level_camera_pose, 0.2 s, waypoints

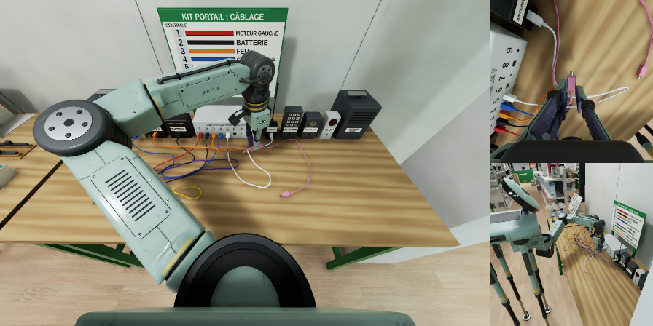R 36 405 429, 4 100 1, 45 0 -89, 14. Base. Head 0 50. Camera 506, 0 77 64, 100 0 0
R509601357504600501545500411014 B500500500 E500500

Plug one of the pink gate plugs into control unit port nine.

R509604361503600503567500426000 B499500500 E499499
